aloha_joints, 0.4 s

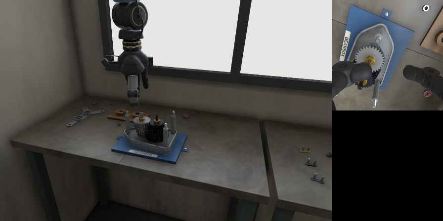R joints -42 61 -6 110 30 9 -44, 526 335 155, 2 -1 -100, 60 80 1, 43, tips 0 -34 158, 30 125 157, 0 32 160, -30 122 160. Torso joints 837. Camera 147 -300 463, 57 70 -43, 78 -63 1
[-0.728, 1.071, -0.113, 1.922, 0.525, 0.163, -0.772, 0.29, 0.000, -0.034, 0.158, 0.030, 0.125, 0.157, 0.000, 0.032, 0.160, -0.030, 0.122, 0.160, 0.837]

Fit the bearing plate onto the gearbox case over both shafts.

[-0.845, 1.136, -0.086, 1.809, 0.385, 0.193, -0.846, 0.29, 0.000, -0.034, 0.158, 0.030, 0.125, 0.157, 0.000, 0.032, 0.160, -0.030, 0.125, 0.156, 0.837]
